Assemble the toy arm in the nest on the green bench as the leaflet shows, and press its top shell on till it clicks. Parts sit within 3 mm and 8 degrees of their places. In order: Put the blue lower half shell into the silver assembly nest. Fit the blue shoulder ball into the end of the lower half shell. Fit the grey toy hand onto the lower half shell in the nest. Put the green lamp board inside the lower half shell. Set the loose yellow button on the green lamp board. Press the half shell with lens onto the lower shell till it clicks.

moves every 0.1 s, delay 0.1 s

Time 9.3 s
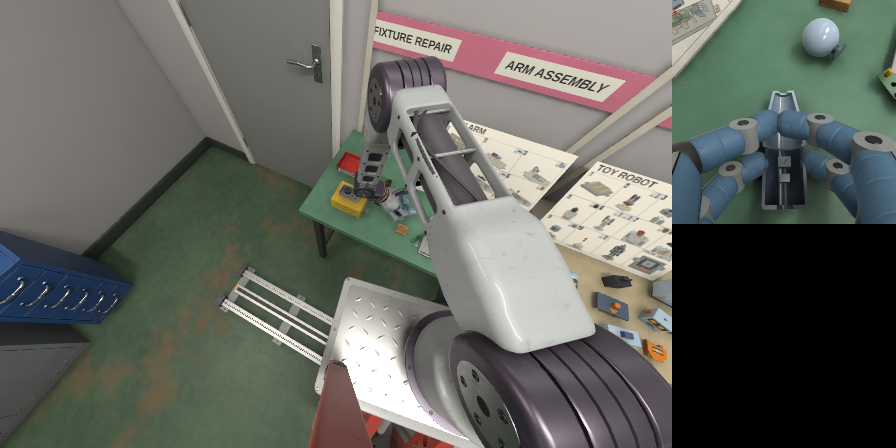C565 R570699361572569499498501400000t518491641i518502639m482520646r482480645e529563340

hold
hold
Rm500499500
Rr500502499
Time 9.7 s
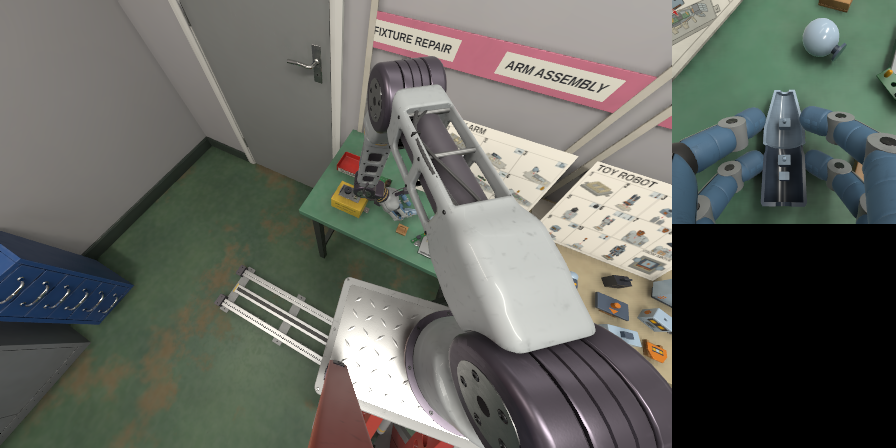C565 R570699361572569499498501400025t518479647i518520646m482522647r482477648e529563340

R500494500r500503499
R500484500m500498500
R505475494500503500500r500503499
R513471483500506499500
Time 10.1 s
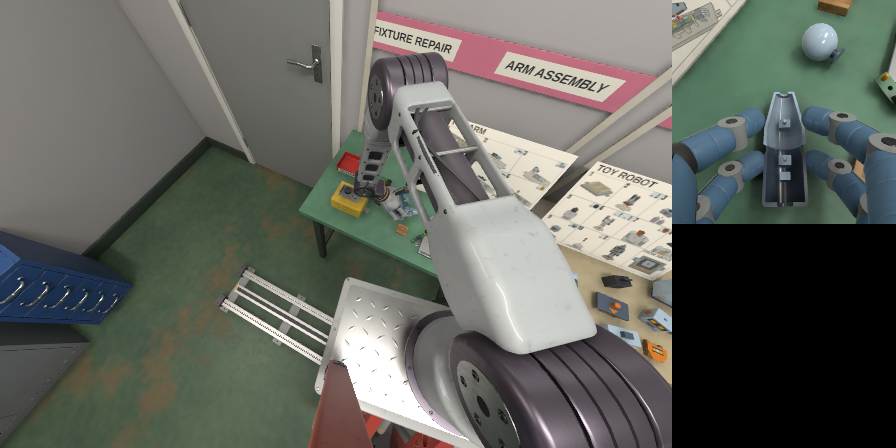C565 R570696361572569499498501400026t518479647i518521647m482523647r482478647e529561340

R523477469499510498500m500497499
R531487457499513496500r500503499
R536497451499516496500
R537500449499517496500m500496499
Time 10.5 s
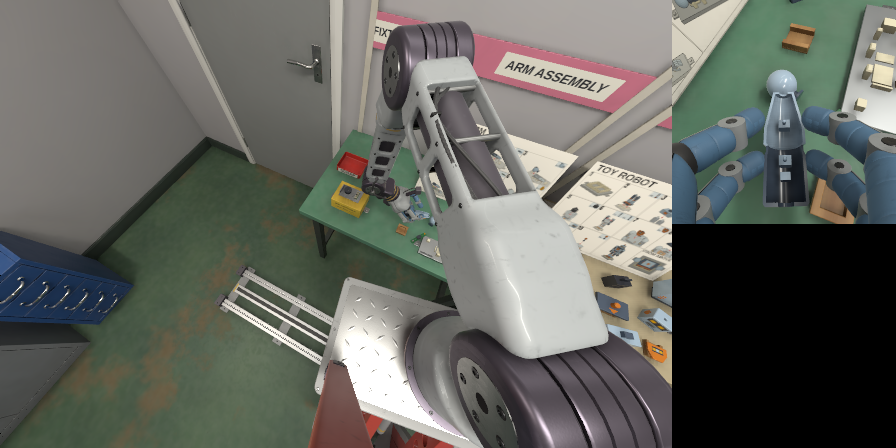C565 R578687350573567490486501401026t518479647i518521647m482522647r482478647e534552340

R537500450498517496500r500503499
R536500452498516496500
R532500457498513496500
R528501463498510497500
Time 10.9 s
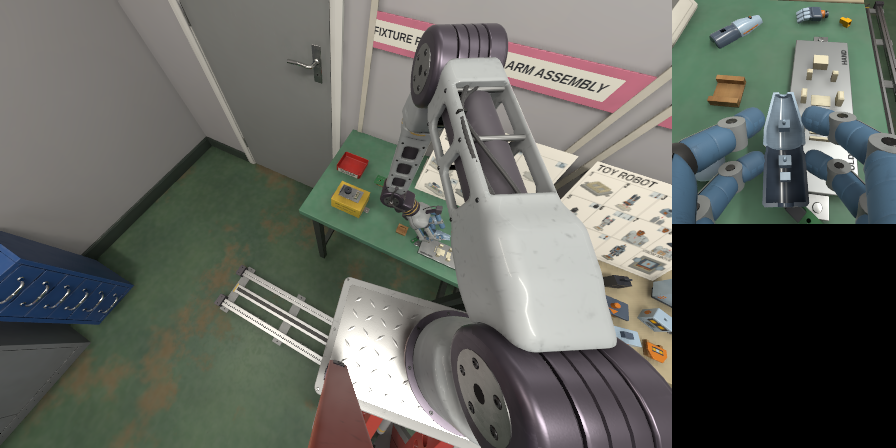C565 R592687329572563472463500407026t518479647i518521647m482522647r482478647e547553342

R522502470499507498500m500495499r500504499
R516505478
R509505487500502500500
hold
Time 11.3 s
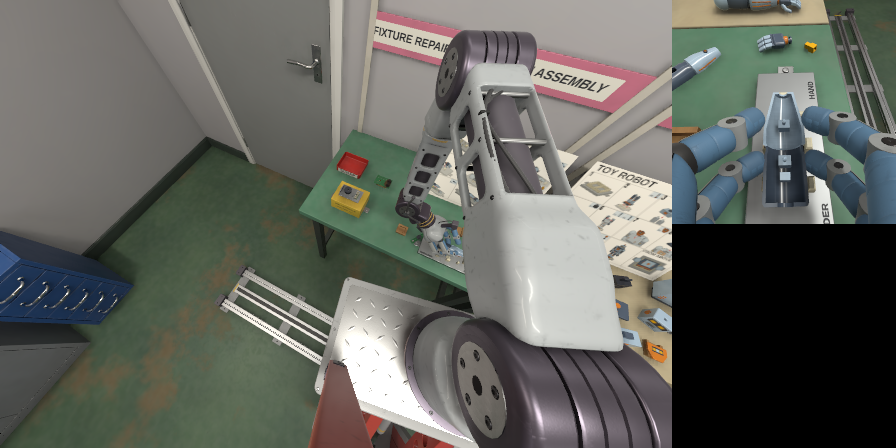C565 R602688316571561464454500411026t518479647i518521647m482522647r482478647e558555342

R501501499m500495498
hold
hold
Rr500505499
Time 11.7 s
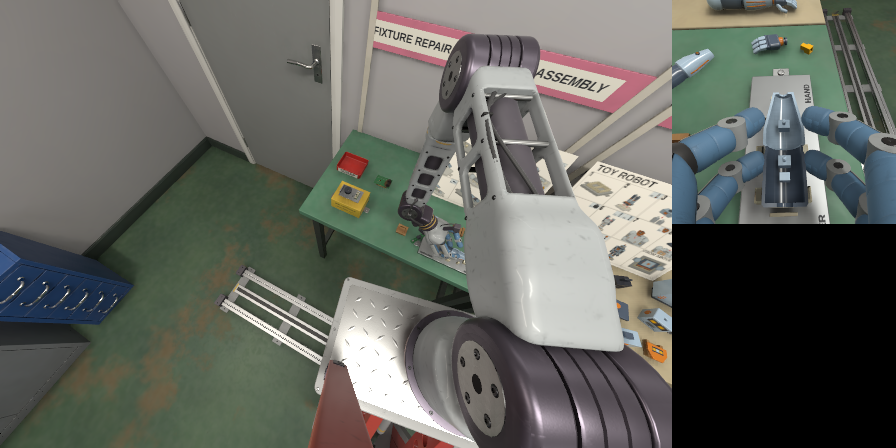C565 R603688314570561463453500412026t518479647i518521647m482521647r482478647e559556342

hold
R500502501501499501500m500495499
R501504501502498502500
R501505500
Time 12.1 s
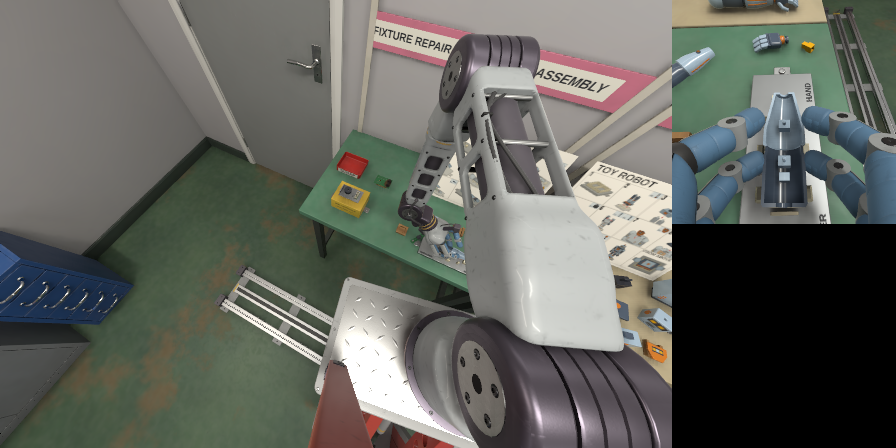C565 R603689315570561464454501411026t518479647i518521647m482521646r482478647e559556342

R501506500502499501500
R500506500r500506499
R500506500
R500506500
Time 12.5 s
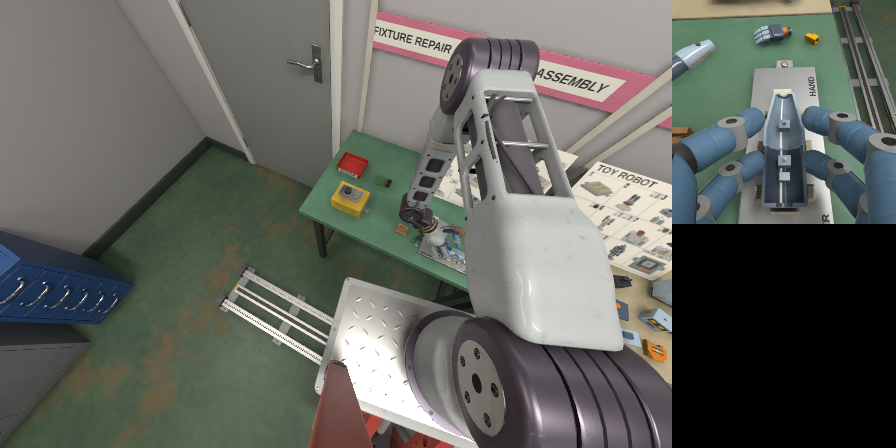C565 R603691315570563466455502411026t518479647i518521647m482521647r482478647e560557342

R500506500r500506498
R500505500m500494499
R500505501
R500505500
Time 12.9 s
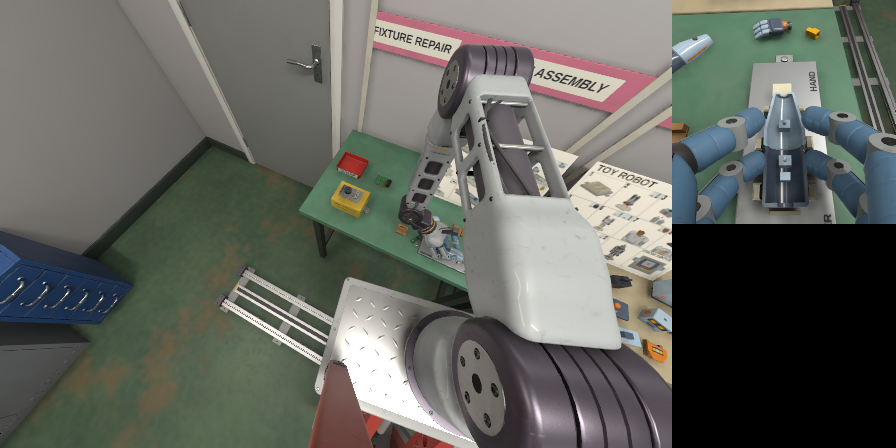C565 R603694315570563466455502411026t518479647i518521647m482522647r482479647e560559342

R500504500
R500502500
Rm500493498
hold
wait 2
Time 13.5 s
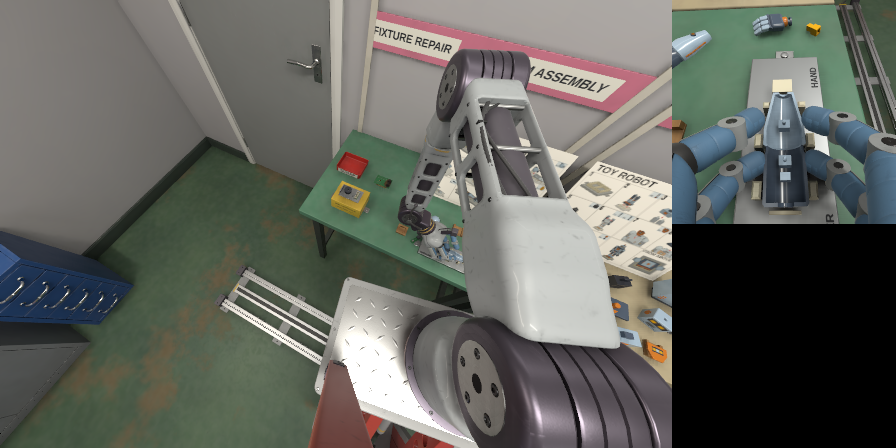C565 R603695315570563466455502411026t518479647i518521647m482522647r482479647e560561342

R499500500t500499500i500502500m500495498r500504498
Rt500495500i500505500m500499498r500500499
Rt500492500i500508500m500503498r500496499
Rm500504499r500496499
Rm500505499r500495499
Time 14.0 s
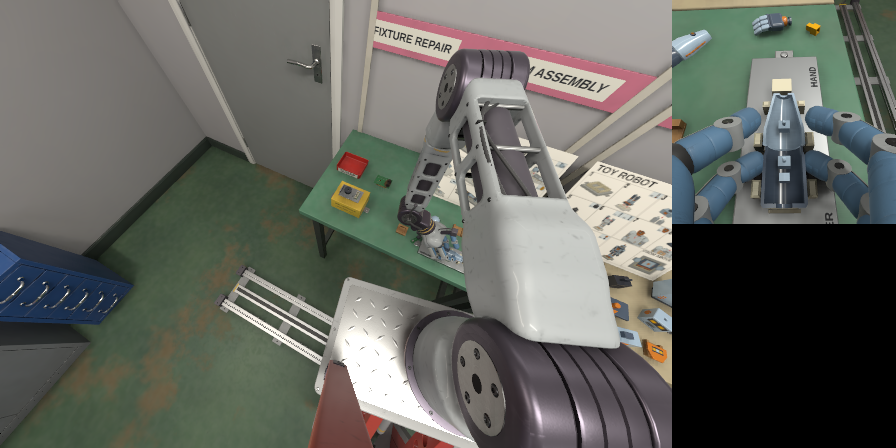C565 R603695315570563466455502411034t518475647i518525647m482522646r482477646e560561342

Rm500505501r500496501
Rr500497501
Rr500498501
hold
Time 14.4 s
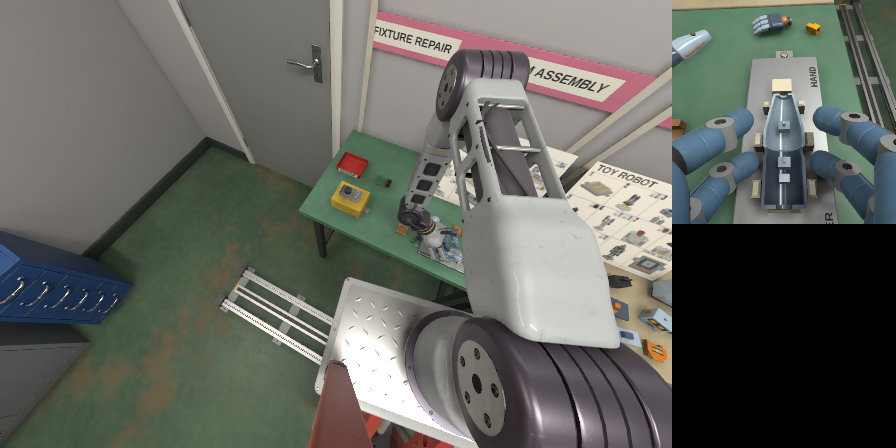C565 R603695315570563466455502411042t518471647i518529647m482528646r482472646e560561342

hold
R500490500500499500500
R500479502502497501500t500499500i500502500m500502501r500498500
R500472513507492503500t500496500i500504500m500505501r500496500
R501474524511486505500
R501483533514481507500m500503500
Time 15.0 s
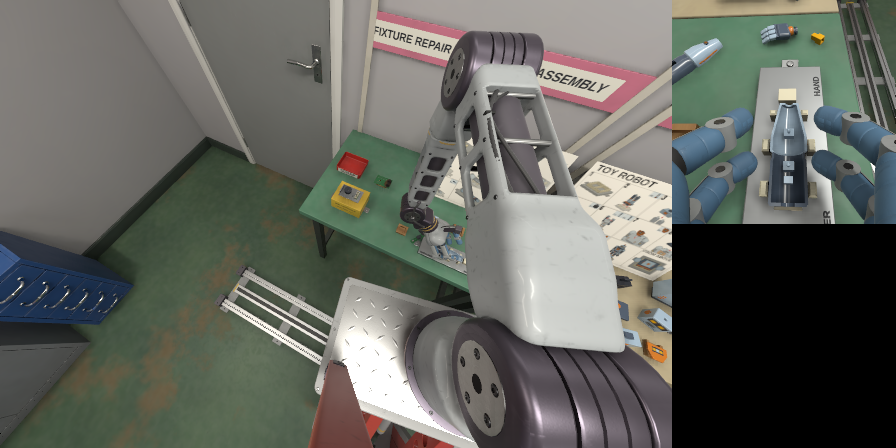C565 R603688317570565472459505409044t518470647i518530647m482530647r482470646e559553341

R501493537515479508500
R500499538514478509500
R500501537513479510500
R500501535511481509500
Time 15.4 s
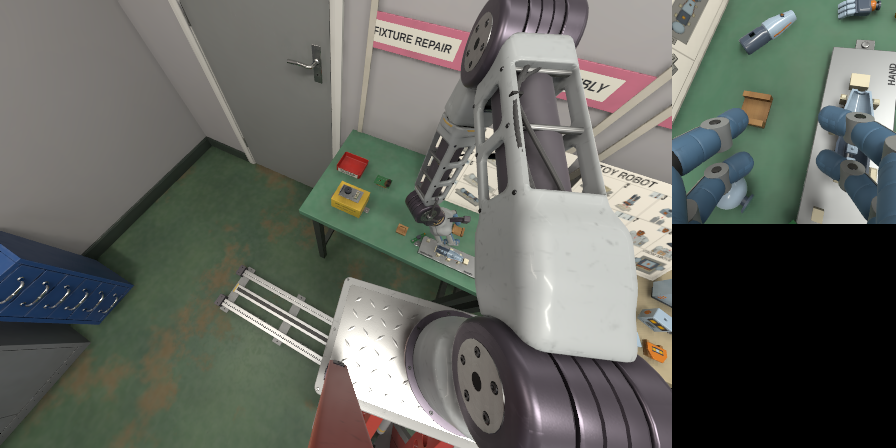C565 R603684332566575505484520403049t518467647i518532647m482533647r482468646e563543339

R501502533509484508500
R500502529506489505500
R500503523504494503500
R499503513502497502500
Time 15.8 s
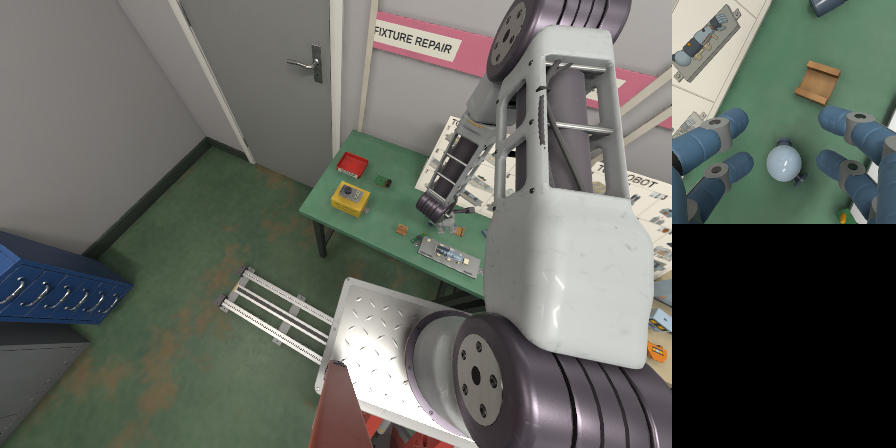C565 R603685346554580527502531405049t518467647i518533647m482533647r482468646e570541337

hold
hold
hold
R499505499
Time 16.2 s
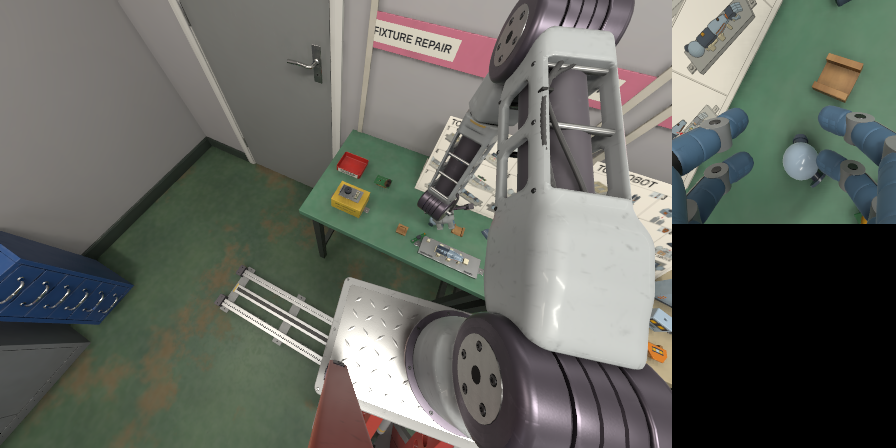C565 R602686349552580530504533406049t518467647i518533647m482533647r482468646e571541337

R498511499501499501500
R498517499
R500519499
R500518499
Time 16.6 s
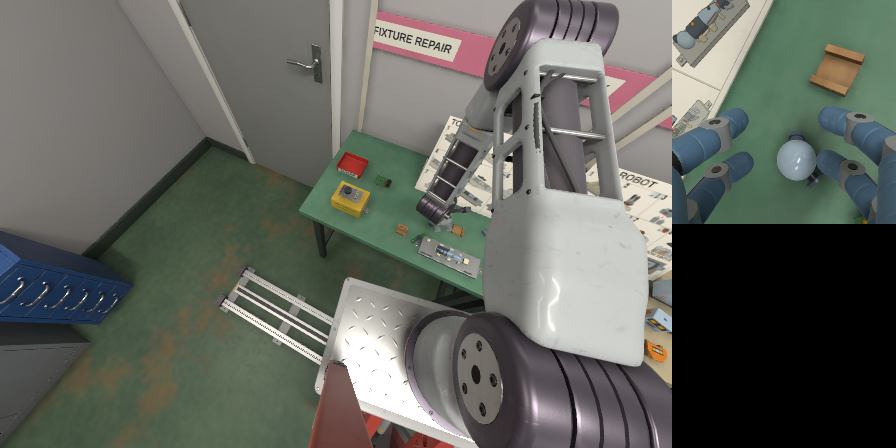C565 R602691349551580531505533406049t518467647i518533647m482533647r482468646e572545338

R500516499
R500512500
R500510500
hold
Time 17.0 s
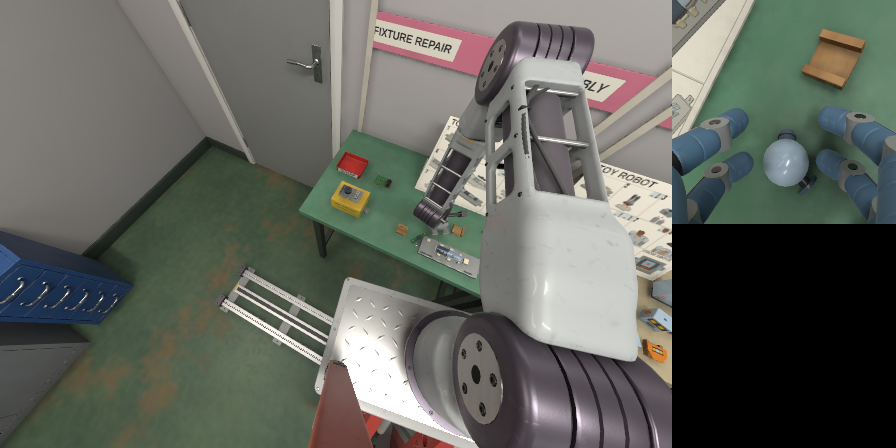C565 R602696348551580531505533406049t518467647i518533647m482533647r482468646e572552339

hold
hold
Rt500504500i500497500m500496500r500503500
Rt500505500i500495500m500495500r500505500
Rt500505500m500494500
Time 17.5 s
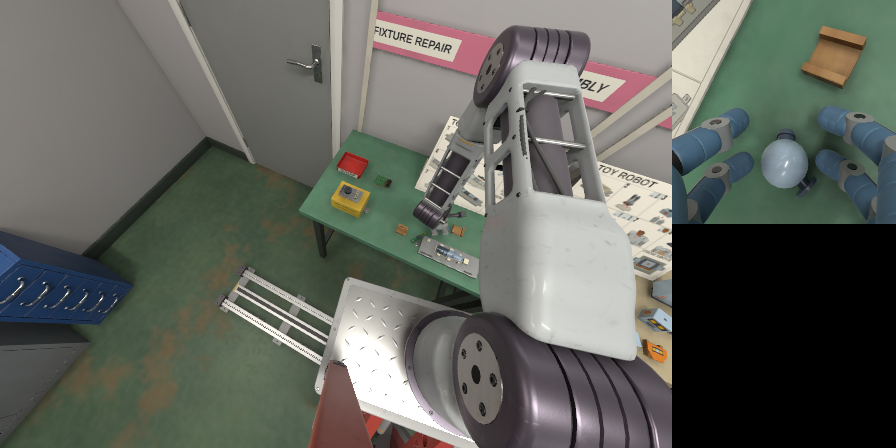C565 R602697348551580531505533406047t518469647i518532647m482531647r482469646e572553339

Rt500506500i500495500m500494500r500505500
Rt500501500i500499500m500498500r500501500
Rt500508498i500488497m500488497r500511497
Rt500516495i500477493m500477492r500523493
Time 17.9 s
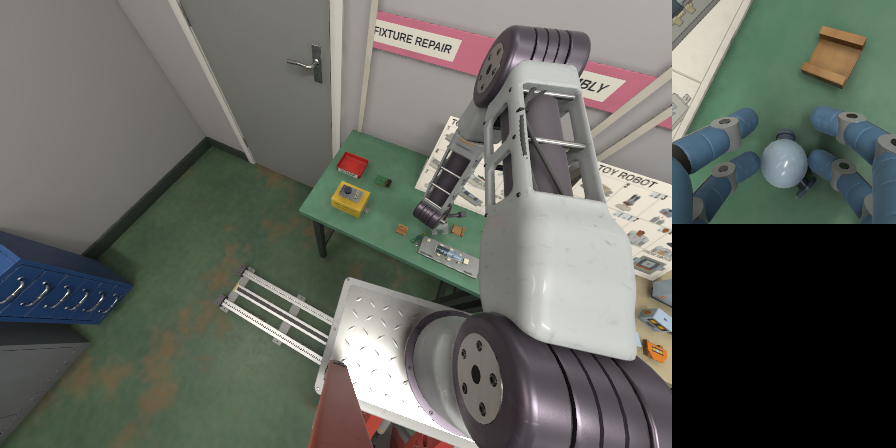C565 R602697348551580531505533406037t518474647i518527647m482526647r482473646e572553339

Rt500519493i500473490m500473489r500527490
Rt500495502i500506503m500501501r500501501
Rt500488504i500516505r500500501
hold
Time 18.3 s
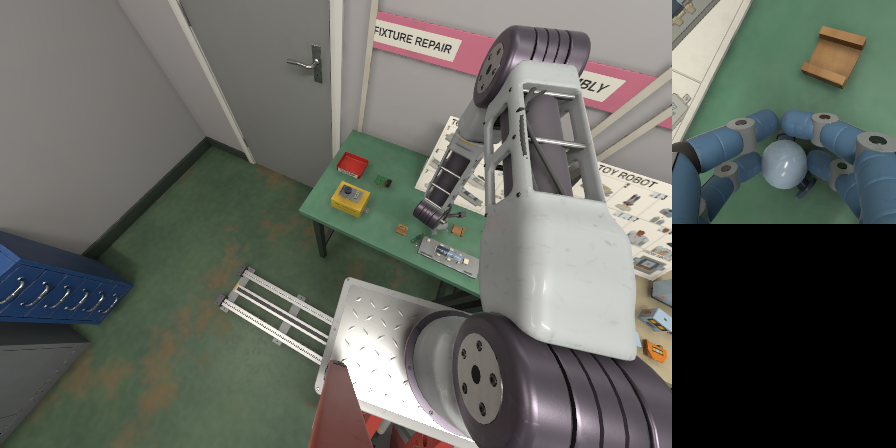C565 R602697348551580531505533406010t518485644i518511643m482524647r482475646e572553339

Ri500508502
Rm500499499
R500501500r500502500
Rm500498499r500503500
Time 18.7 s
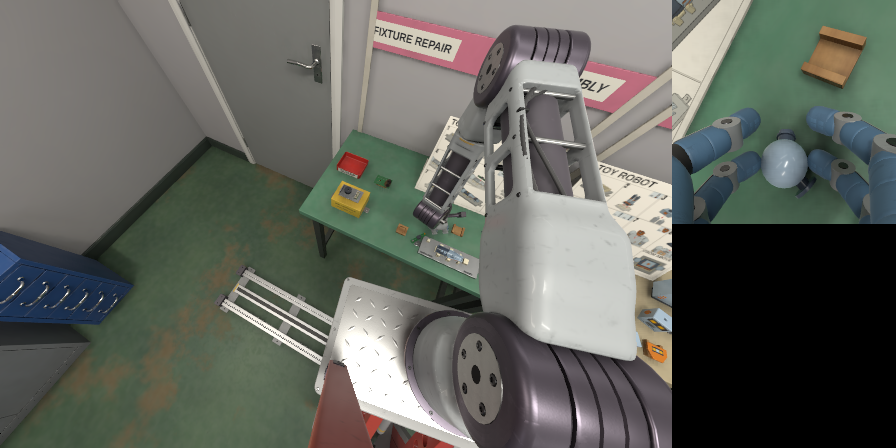C565 R602697348551580531505533406032t518476647i518524647m482526647r482474647e572553339

hold
R500501500
Rr500504499
hold
Rm500498500
Rr500504499
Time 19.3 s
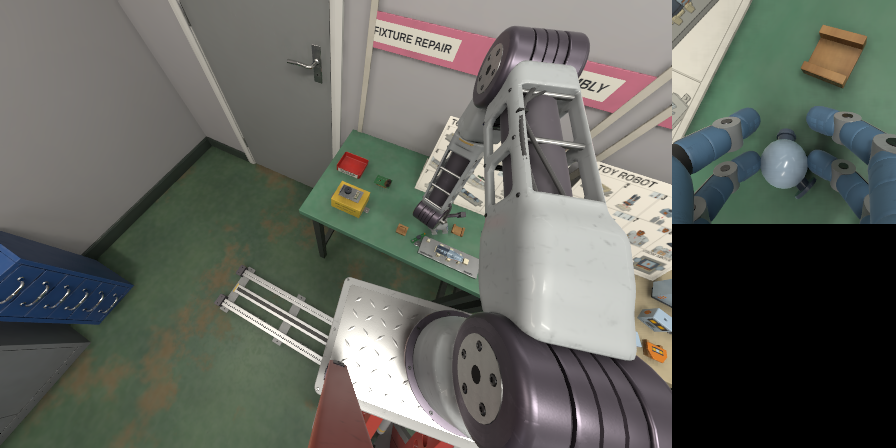C565 R602697348551580531505534406032t518476647i518524647m482525647r482474647e572553339

R501499500r500505499
R501490500499498499500m500497500
R500480500498495498500m500497499
R498474498494486494500m500496499
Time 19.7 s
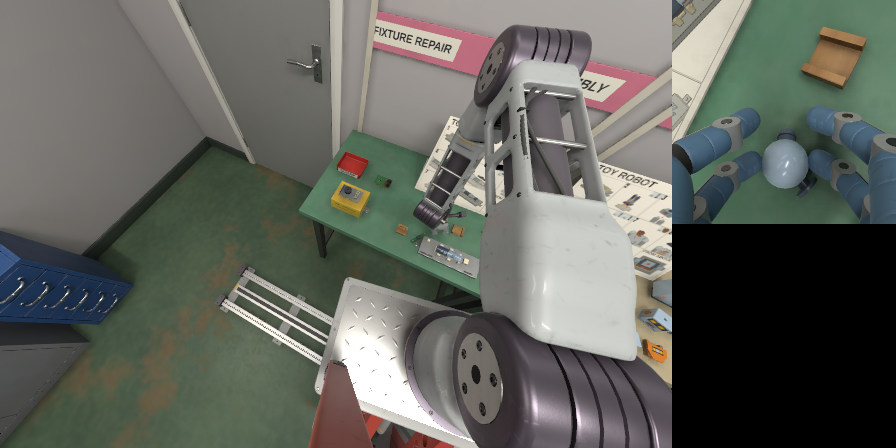C565 R602696348551580531505533406032t518476647i518524647m482526647r482475647e572552339

R496476494491476490500
R494481489489469486500
R492487485490466484500m500495499
R490493483492465482500
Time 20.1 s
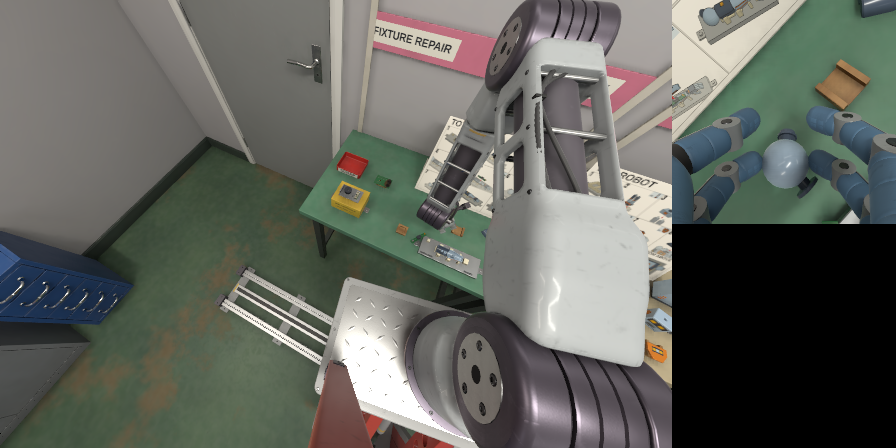C565 R601687346550578537536520409032t518476647i518524647m482526647r482475647e572545338

R490497482495465482500
R491499482497466482500m500494499
R492500482499467482500
R491501482501467482500
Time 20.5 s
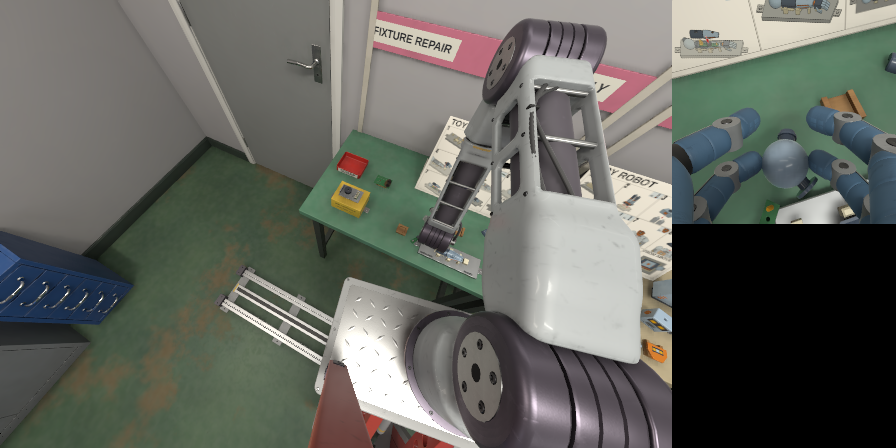C565 R597684340546570555577499436032t518476647i518524647m482526647r482475647e576552338

R491501481503467483500m500494498r500505498
R492502481505467485500
R493502480506468486500
R494503479507469487500
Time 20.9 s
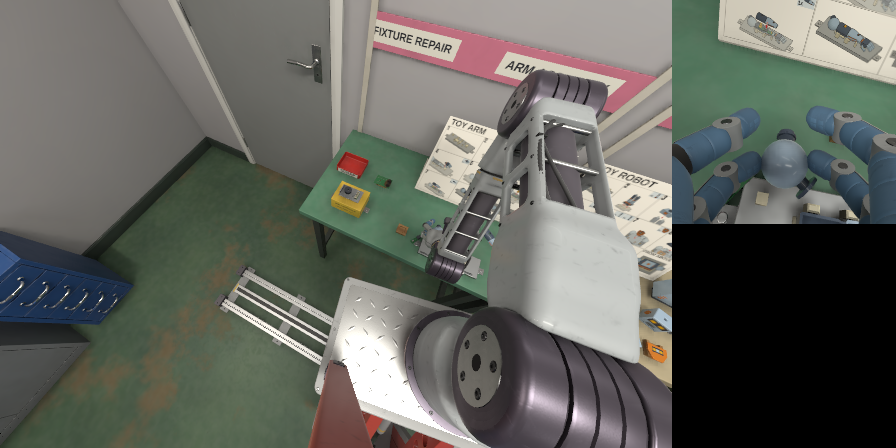C565 R592684333531559575595480476032t518476647i518524647m482525647r482475647e594568333

R495503479508471489500r500506499
R496503480508475491500
R496505482507479493500
R497509487505484495500m500494499
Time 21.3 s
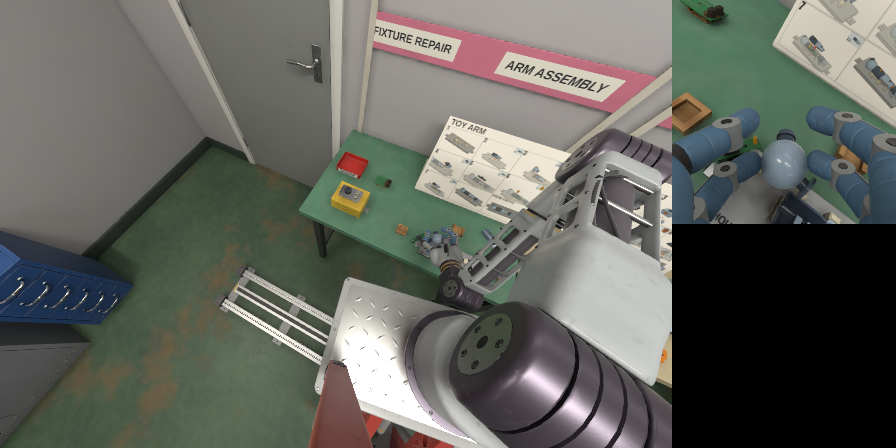C565 R589685326508547588593465510032t518476647i518524647m482525646r482475647e624580311

R499512492503490497500r500507499
R499509496501495499500
hold
Rr500507498
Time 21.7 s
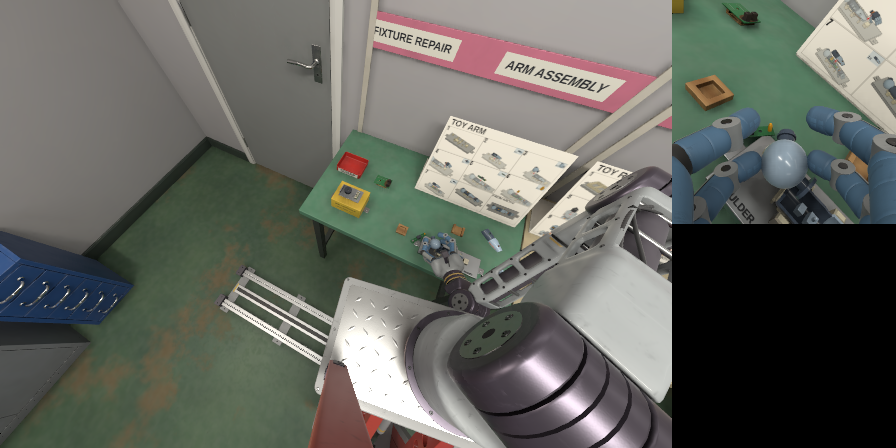C565 R587688322497542591589459522032t518476647i518524647m482525647r482475647e635585298

hold
Rm500493498
hold
hold
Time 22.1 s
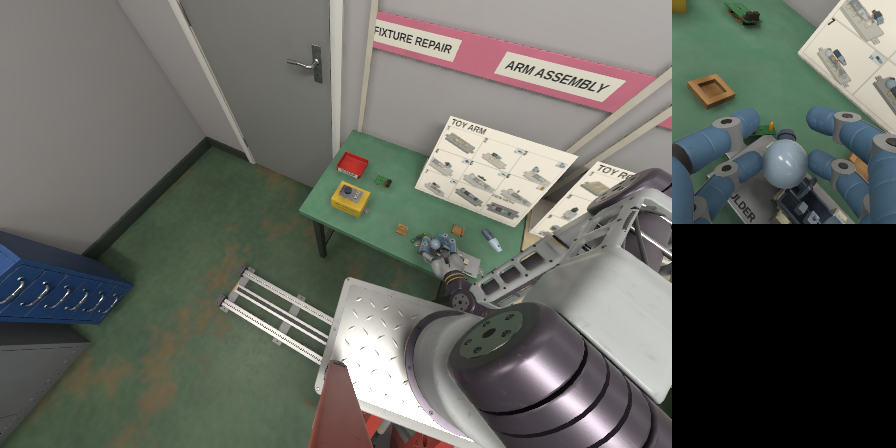C565 R587688322496542591589459523032t518476647i518524647m482525647r482475647e635585297

R501500501
Rr500507498
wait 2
R499501500500499500500
R497502500500498499500m500492498
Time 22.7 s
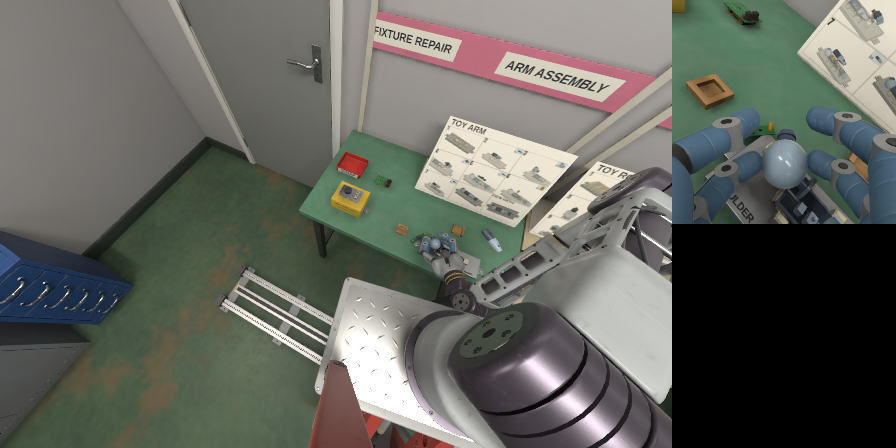C565 R588688322496542591589459523032t518476647i518524647m482525647r482475647e635585297

R497504500501498499500
R498505500501498499500
R499506500r500508498
R500506500
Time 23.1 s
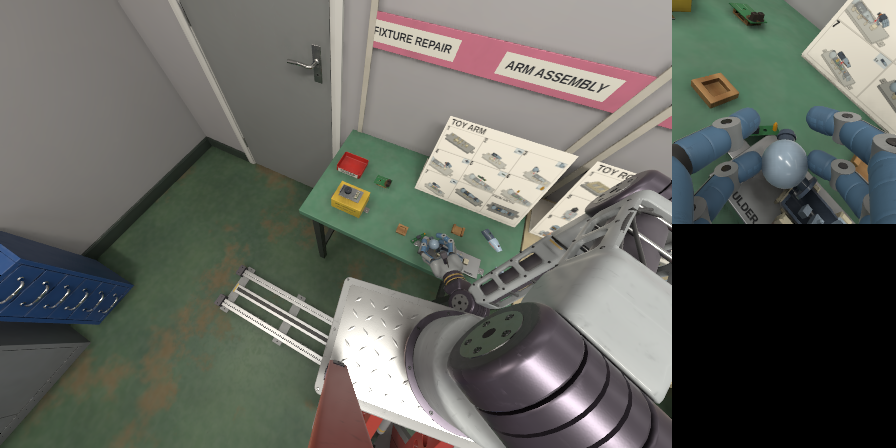C565 R587689322494541591588458524032t518476647i518524647m482525647r482475647e635587297

R500506500
R500506500
R500506500
R500505500
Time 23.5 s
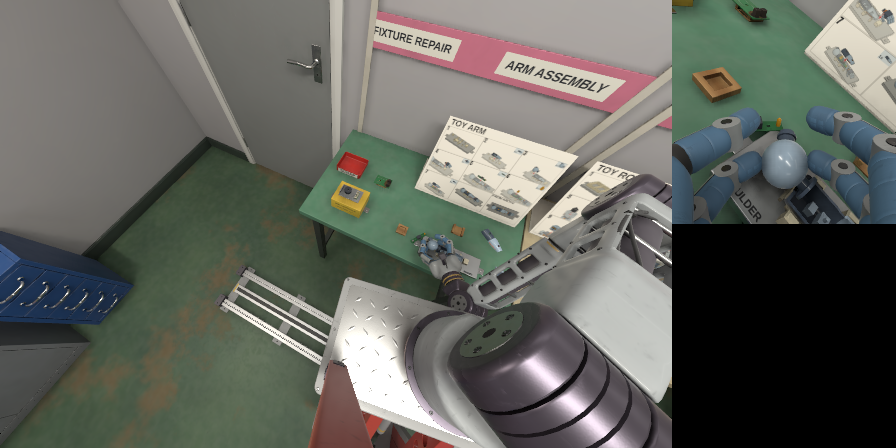C565 R587692322494541591587458525032t518476647i518524647m482525647r482475647e635589297

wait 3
Rm500491498
Rt500498500i500502500m500493498r500507498
R500501500t500495500i500505500m500497498r500502498
Rt500494500i500507500m500500499r500500499
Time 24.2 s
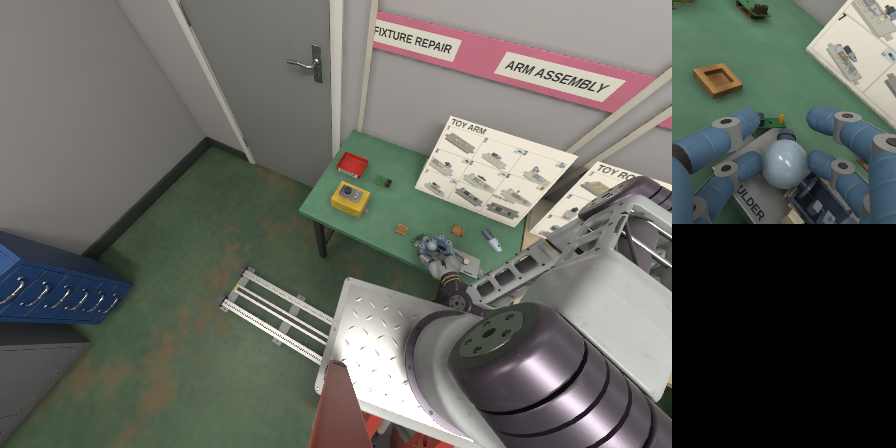C565 R587693322494542591587458525034t518475647i518525647m482525647r482475647e635590297

Ri500505500m500501499r500499499
Rm500501499r500498499
Rm500502500
Rm500502500r500497500
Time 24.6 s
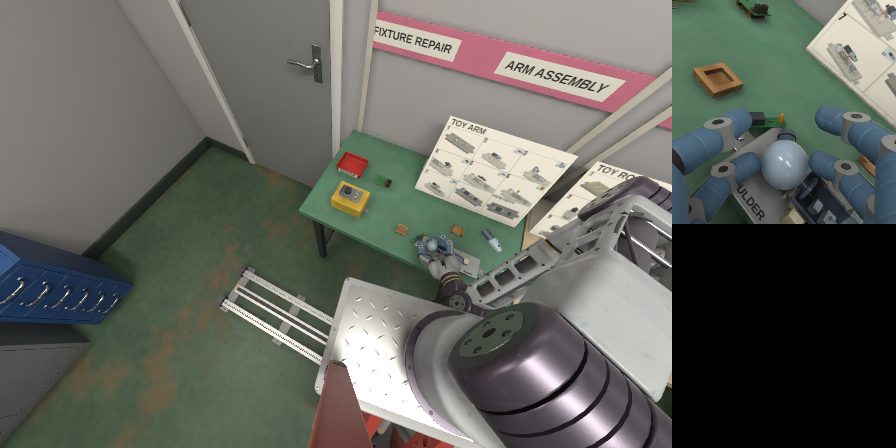C565 R587693322494542591587458525045t518470647i518530647m482526645r482473645e635590297

Rm500503501r500496501
Rm500503501
Rr500498501
hold
Rm500501500
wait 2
R500488500r500499501
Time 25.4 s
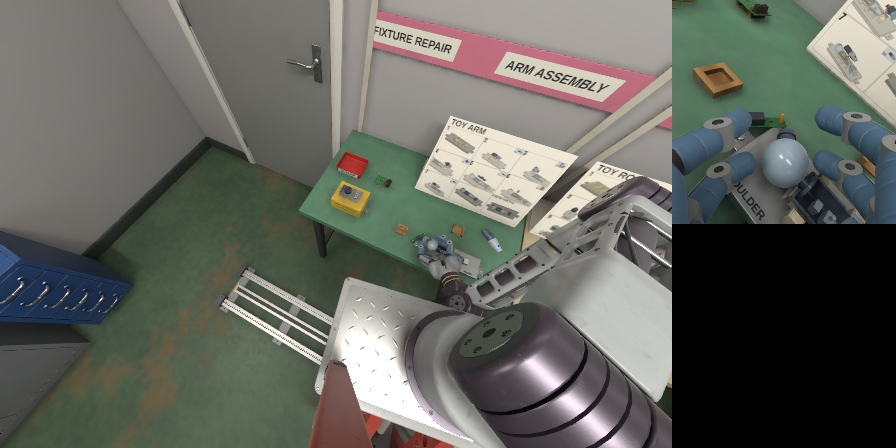C565 R587693322494542591587458525045t518470647i518530647m482530647r482470646e635590297

R502476499t500502500i500498500m500498500r500501501
R513468495499503501500t500505500i500494500m500495500r500505500
R526469490498508502500
R542478483497512503500t500504500m500495500r500505500
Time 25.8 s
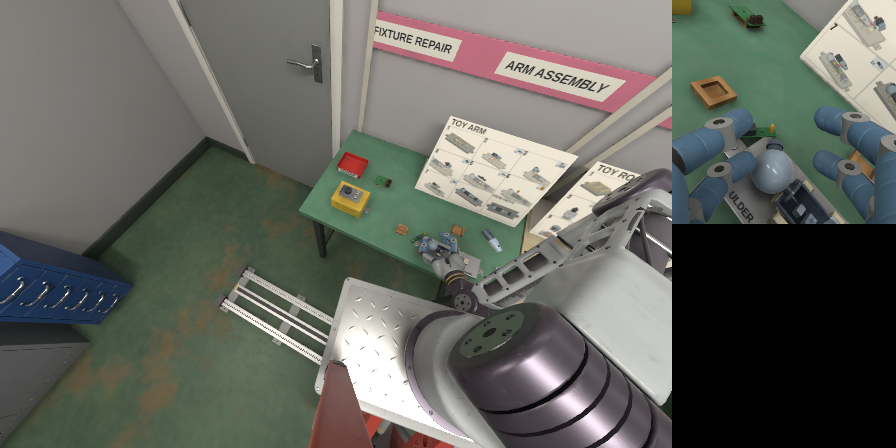C565 R588686321495542591588459524041t518471647i518529647m482529647r482470647e637582295

R553490477496516505500t500507498i500489497m500489497r500511497
R560498474495518506500t500501500i500499500m500499500r500501500
R560499475494520507500r500500501
R561499475494520507500t500498501m500504501r500497501
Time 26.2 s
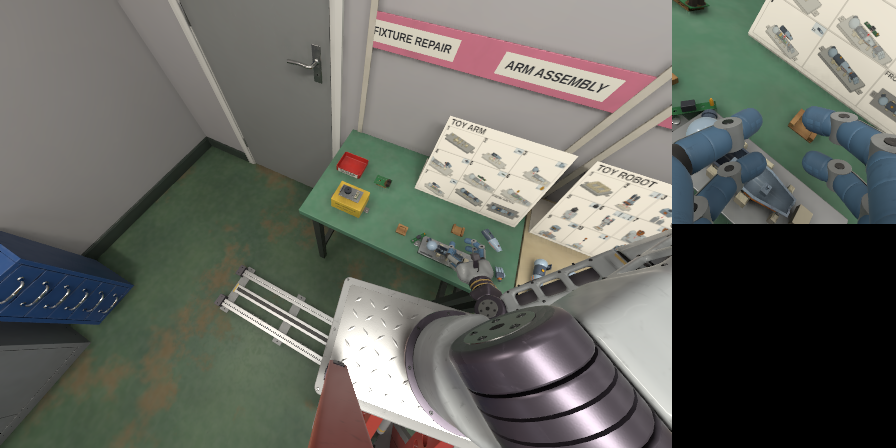C565 R608680313511547588593465507026t518478646i518520645m482520645r482479645e648570277

R560499475495519507500
R559500475496518506500
R555502477496516506500
R543511482497512505500
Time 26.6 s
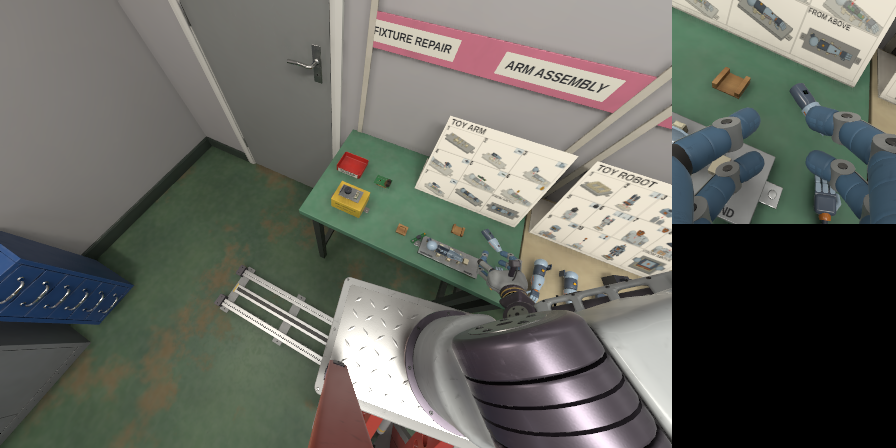C565 R633680302528555579595474484032t518476647i518524647m482524646r482476647e653559262

R531520487498509503500
R516525494499505502500
R506522498
R500514500
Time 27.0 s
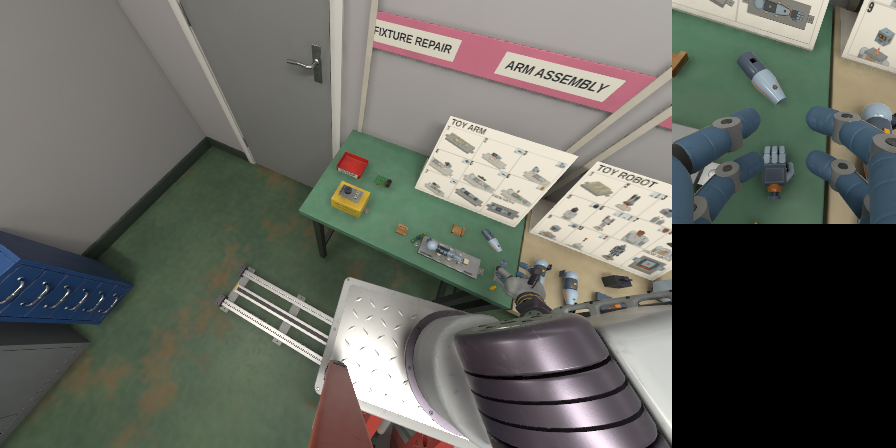C565 R647687297535559573594479472032t518476647i518524647m482524646r482476646e654560256

R499506500
hold
R500500500
hold
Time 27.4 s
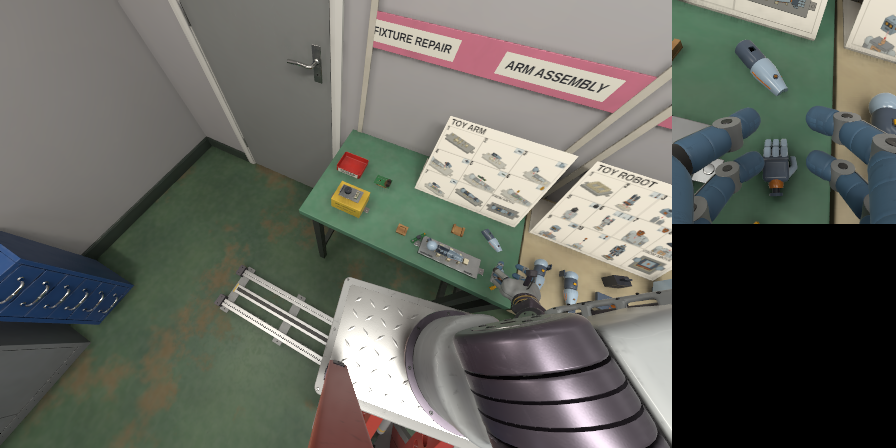C565 R647691296535559573594479472032t518476647i518524647m482524646r482476646e654564256

hold
R500505501499500501500
R499510503498499502500
R499514503498498502500
R499513501
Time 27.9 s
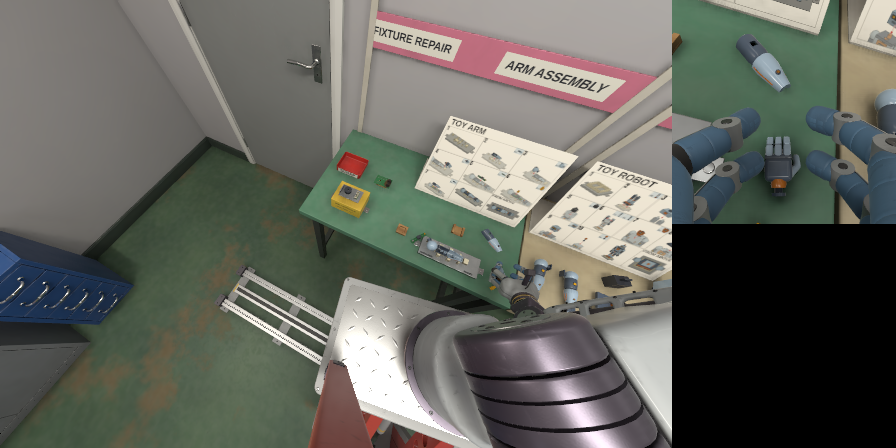C565 R647693297533561572594480474032t518476647i518524647m482524646r482476646e654565257

R500512500
R500509500
R500505500
R500502500
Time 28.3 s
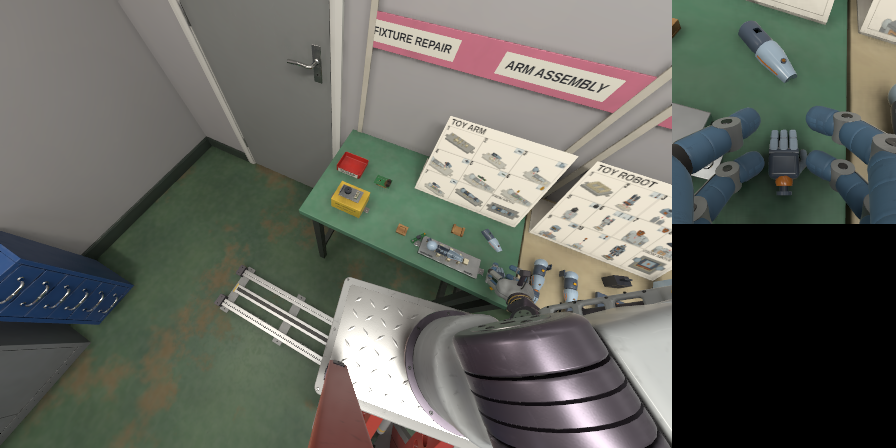C565 R646698297532561572595480474032t518476647i518524647m482524646r482476646e654569258

hold
Rt500503500i500496500m500498500r500503500
Rt500505500i500495500m500496500r500505500
Rt500505500i500495500
Rt500504500m500496501r500504500
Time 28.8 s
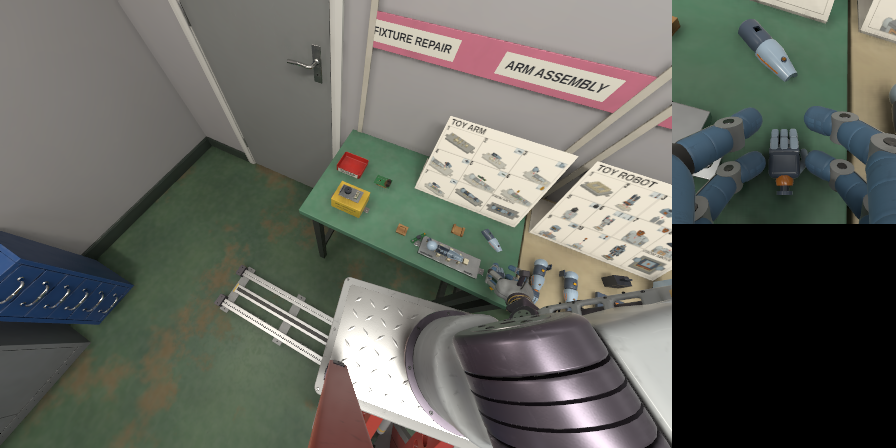C565 R646698297532561572595480474027t518478647i518521647m482523646r482478646e654569258

Rt500501500i500498499m500499500r500501500
Rt500505498i500492497m500493498r500508498
Rt500501500i500499500m500497500r500501500
Rm500497500r500501500
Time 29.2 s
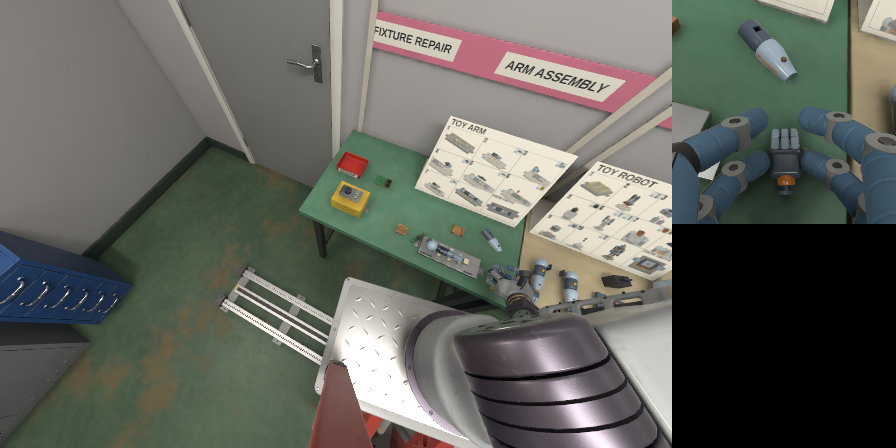C565 R646698297532561572595480474019t518482646i518517646m482520646r482481646e654569258

Rt500498501
Rm500497500
Rm500496500
R500499500r500502500
R500491500500502501500m500496499
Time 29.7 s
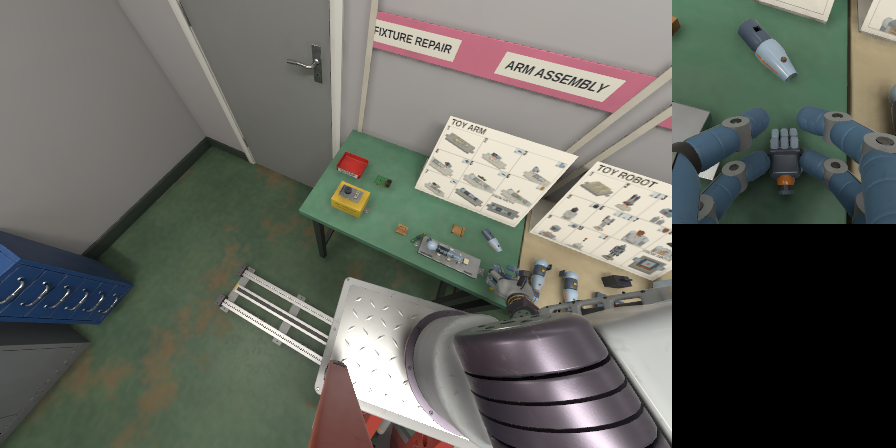C565 R646698297532561572595480474019t518482646i518517647m482520647r482481647e654569258

R499482501500505501500
R497478503500513502500r500503499
R493480505500521503500r500504499
R489485507500528503500
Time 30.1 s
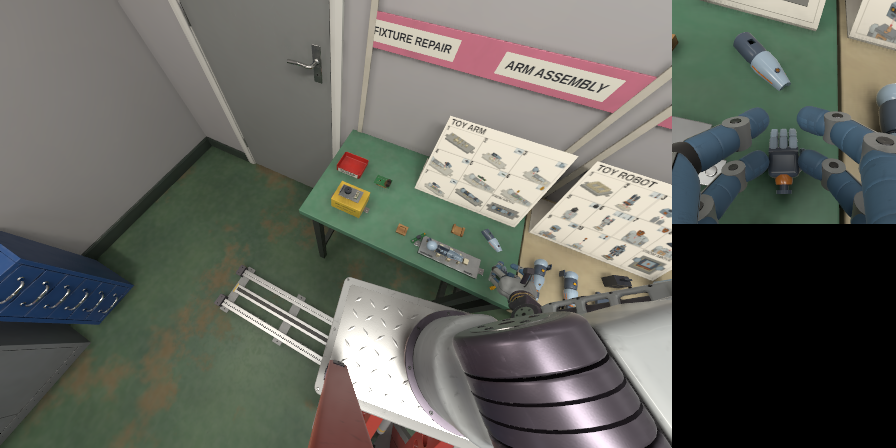C565 R646692298537562569593482467019t518482646i518517647m482518647r482480647e653564262

R485489507500532503500m500496498r500505498
R483494508501533504500
R484496508501534503500
R485498507502534503500
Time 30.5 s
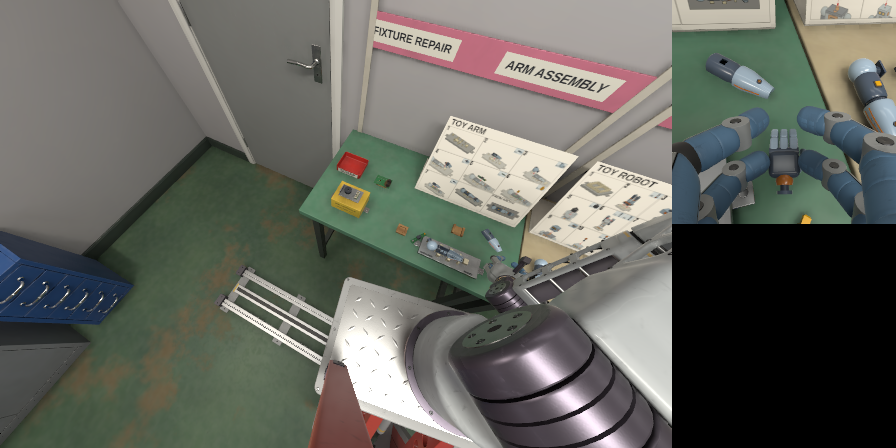C565 R642687300558564550573487433019t518482646i518517647m482519647r482481647e642562290

R484499507502535503500r500505499
R484499506502535503500
R484500508503535502500
R484500507503535502500r500506498
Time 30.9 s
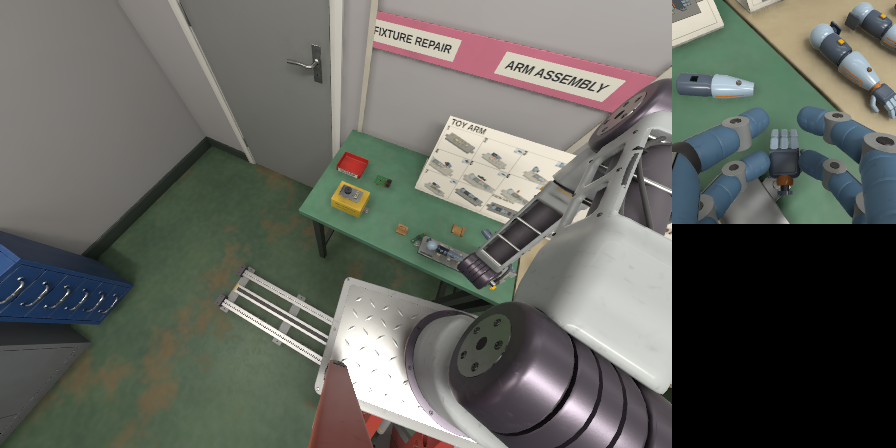C565 R636687301572566521535491407019t518482646i518517647m482519647r482481647e616559319

R483501508503535503500m500495499
R482501508504534503500
R481501508504532502500
R482502507503528501500
